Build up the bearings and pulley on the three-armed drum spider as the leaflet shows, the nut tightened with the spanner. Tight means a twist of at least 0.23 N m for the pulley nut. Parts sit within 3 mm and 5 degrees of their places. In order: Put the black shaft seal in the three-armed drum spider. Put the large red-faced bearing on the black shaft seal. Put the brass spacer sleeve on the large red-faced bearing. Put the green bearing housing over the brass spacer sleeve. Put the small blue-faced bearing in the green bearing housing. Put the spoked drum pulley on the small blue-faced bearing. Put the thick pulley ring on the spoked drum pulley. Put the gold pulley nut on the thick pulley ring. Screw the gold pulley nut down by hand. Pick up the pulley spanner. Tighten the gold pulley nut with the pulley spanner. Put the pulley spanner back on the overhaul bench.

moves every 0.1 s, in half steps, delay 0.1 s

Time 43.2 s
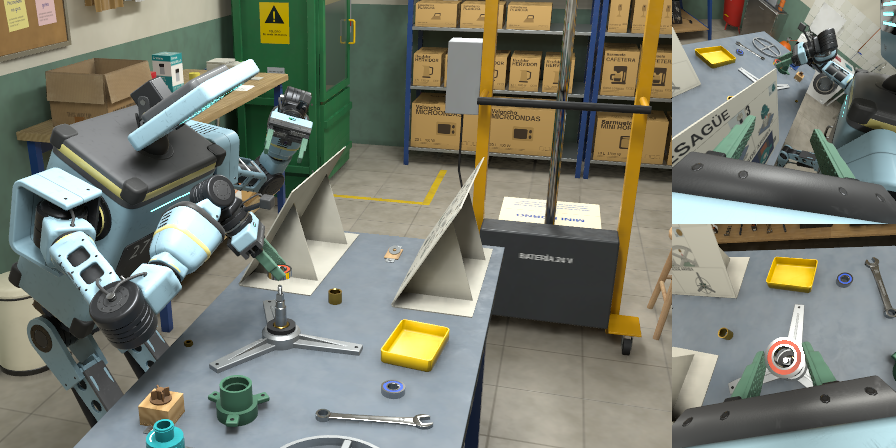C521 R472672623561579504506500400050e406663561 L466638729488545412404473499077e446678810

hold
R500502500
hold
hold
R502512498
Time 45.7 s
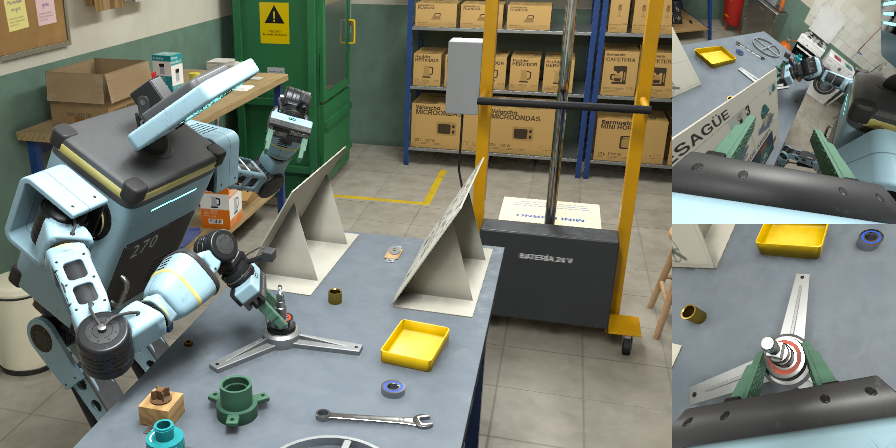C521 R472700624561579505508500400051e396679561 L466638729488545412404473499077e446678810

hold
hold
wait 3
R486480500
R468458496
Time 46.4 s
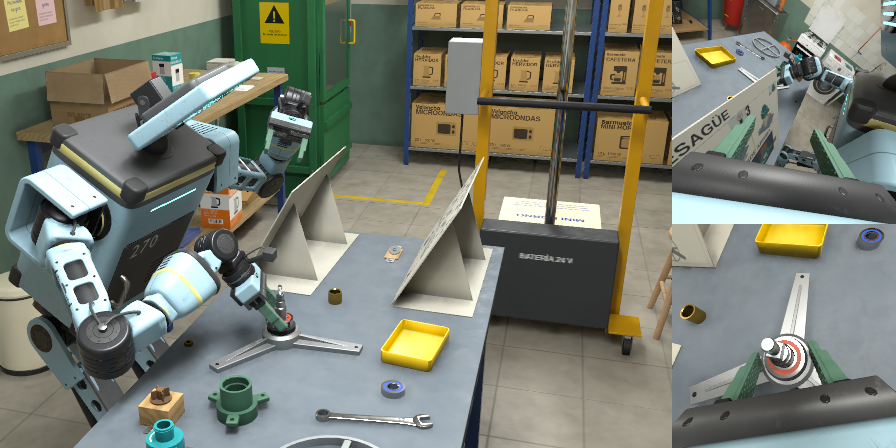C521 R472700624561579504508500400065e396679561 L466638729488545412404473499077e446678810

R456438494500498498500
R456430496500496500500
R490434500500492500500
R532446504500488500500
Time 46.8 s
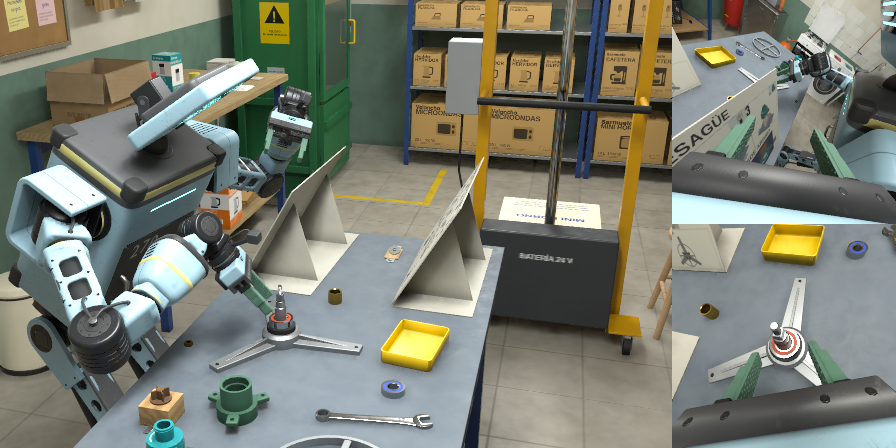C521 R464688623561579506509500400065e395673558 L466638729488545412404473499077e446678810

R571474511500488500500
R594500519500490500496
R602514530500488498500
R600514542501488496493
